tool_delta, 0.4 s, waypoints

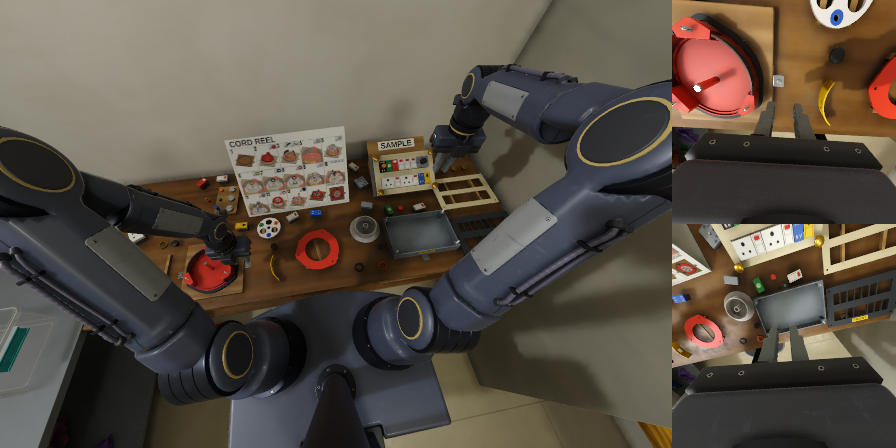R 298 471 457, 0 100 0, 100 0 -1, 16. L -308 690 263, 0 100 1, 99 0 14, 26. Base. Camera 1588, 0 87 50, 100 0 0

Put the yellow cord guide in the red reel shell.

R500501500500500500500 L482574512500500476500
